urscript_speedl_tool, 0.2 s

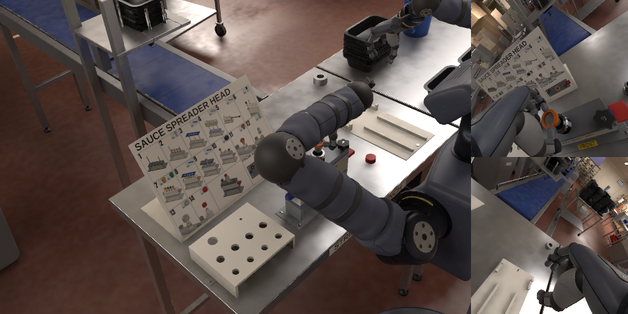R 367 826 1360, 0 100 0, -67 0 74, 44, tips 15 17 124, 24 76 125, 7 77 125, -10 41 66, -21 40 59. L 136 872 1023, 0 100 0, 80 0 -60, 18, tips 17 -24 107, 17 -69 107, 7 -45 63, -10 -42 56, -22 -42 51. Base. Camera 1070, -6 66 75, 100 9 0

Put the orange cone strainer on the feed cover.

speedl(in_tool([0.000, 0.000, 0.000, 0.00, 0.00, 0.00]), a=5) # right
rq_move(137) # right
set_thumb([0.000, 0.000, 0.000]) # right
set_index([0.000, 0.000, 0.000]) # right
set_middle([0.000, 0.000, 0.000]) # right
set_ring([0.000, 0.000, 0.000]) # right
set_little([0.000, 0.000, 0.000]) # right
speedl(in_tool([-0.001, 0.002, 0.011, 0.00, 0.00, 0.00]), a=5) # left
rq_move(248) # left
set_thumb([0.000, 0.000, 0.000]) # left
set_index([0.000, 0.000, 0.000]) # left
set_middle([0.000, 0.000, 0.000]) # left
set_ring([0.000, 0.000, 0.000]) # left
set_little([0.000, 0.000, 0.000]) # left
set_base([0.000, 0.000, 0.00])
